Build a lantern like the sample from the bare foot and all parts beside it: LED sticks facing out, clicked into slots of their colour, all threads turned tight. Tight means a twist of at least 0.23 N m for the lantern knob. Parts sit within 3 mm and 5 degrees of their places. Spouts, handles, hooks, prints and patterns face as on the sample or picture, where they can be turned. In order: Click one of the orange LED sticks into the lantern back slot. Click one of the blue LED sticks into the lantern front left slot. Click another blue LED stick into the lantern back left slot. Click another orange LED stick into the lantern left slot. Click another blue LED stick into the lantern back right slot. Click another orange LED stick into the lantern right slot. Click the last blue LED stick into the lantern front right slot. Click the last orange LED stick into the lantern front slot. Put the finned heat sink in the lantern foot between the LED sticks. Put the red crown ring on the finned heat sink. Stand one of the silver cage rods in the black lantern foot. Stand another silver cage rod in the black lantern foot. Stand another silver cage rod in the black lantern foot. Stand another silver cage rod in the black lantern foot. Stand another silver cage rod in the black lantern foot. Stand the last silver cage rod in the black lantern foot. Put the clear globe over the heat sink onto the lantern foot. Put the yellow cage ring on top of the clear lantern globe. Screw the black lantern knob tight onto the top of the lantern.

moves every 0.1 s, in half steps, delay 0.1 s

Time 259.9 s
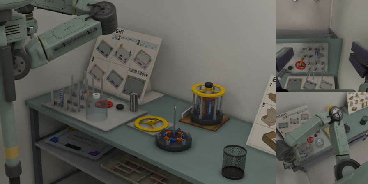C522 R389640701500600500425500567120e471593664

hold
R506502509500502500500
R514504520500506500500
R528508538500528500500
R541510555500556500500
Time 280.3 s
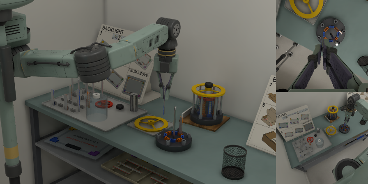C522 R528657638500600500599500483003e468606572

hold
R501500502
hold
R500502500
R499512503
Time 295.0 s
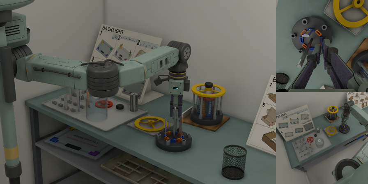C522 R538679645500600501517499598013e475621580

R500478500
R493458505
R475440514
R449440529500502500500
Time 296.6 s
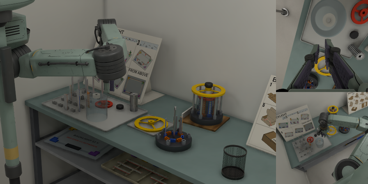C522 R466668685501600500533500594013e481610597

R378506567501508502500
R382506566501508502500
R384504565501508502500
R393504561
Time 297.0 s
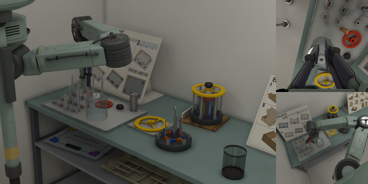C522 R441669699501600499538500592013e484607620

R414502549503504501500
R433502537
R453502527
R472502517
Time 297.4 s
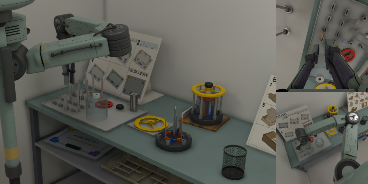C522 R426669707501600500540500592013e483605637

R488500507
hold
hold
hold
R500512500500504500500
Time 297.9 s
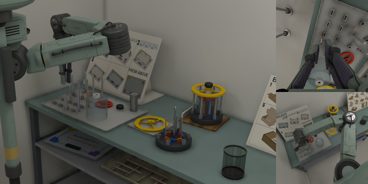C522 R425669708500600500540499592013e483605639

R502526499498508501500
R502544499
R500554500
R500554500
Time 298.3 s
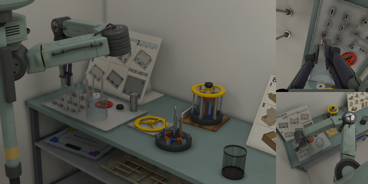C522 R425676708500600499543501590013e483609639

R500544500
R500530500
R500518500
R500508500
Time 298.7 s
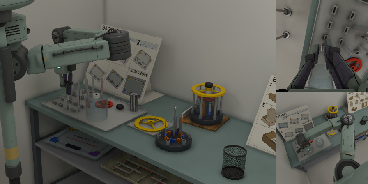C522 R425684708500600499543501590013e483612640

hold
hold
R500500500502502499487
hold
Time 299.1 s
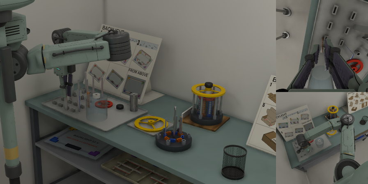C522 R425685708500600500544500590013e483612640

R500500500500500500500
hold
hold
hold
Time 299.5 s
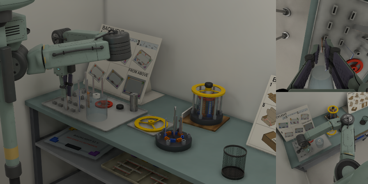C522 R425685708500600500544500590011e483612640

hold
hold
hold
hold
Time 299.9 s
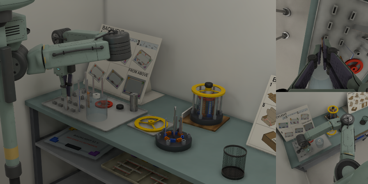C522 R425685708500600500544500590003e483612640

hold
hold
R500484500
R500468496
R505448474500498500500e502482471
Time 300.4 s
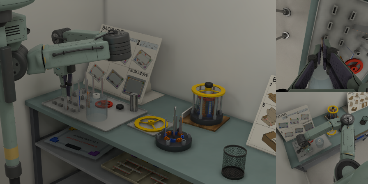C522 R425683708500600500544500590003e483610639

R512442448500494500500
R526454412500486500500
R543470386498478501500
R569480387498470501500
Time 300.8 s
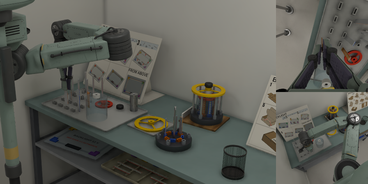C522 R429673695500600501537499593003e484607619

R592482401498464501500
R613484417497460499500
R623484430497460499500
R631482440497462499500
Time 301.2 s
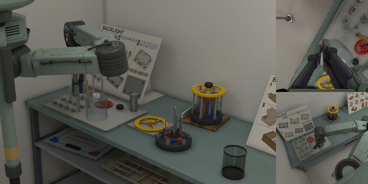C522 R448669676500600501513499599003e478612587

R632482448497462499500
R632482452497462499500e472518446
R634482452499462498500e476520456
R634482452499462498500e483508472
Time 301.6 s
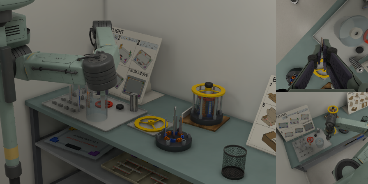C522 R474665665499600500486500599003e472616574

R635482451499460498500e483472479
R632484452499462498500e489466489
R637480450499462498500
R632482452499466498500
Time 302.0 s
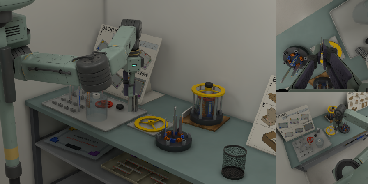C522 R501661655499600500460499592003e469612572

R624484455499470498500
R608486462499478498500
R584490469499488496500
R558494479
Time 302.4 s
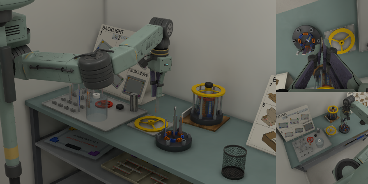C522 R527657645499600500443499582003e472611576

R540496486499498498500
R520498496
hold
hold
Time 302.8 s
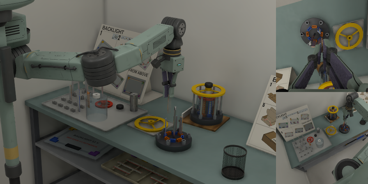C522 R532657644500600500442500582003e473611577

R500500500
R502502499
R502512499
R500526500
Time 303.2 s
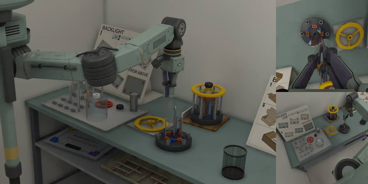C522 R532658644500600500443500582003e473611577

R497546499
R499560498
R500566500
R501558502
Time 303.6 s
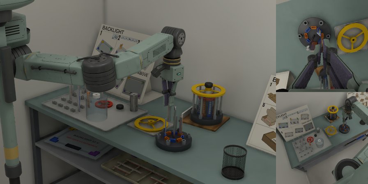C522 R532670644500600500443500582003e473616576

R501546502
R500530500
R500522500
R500520500
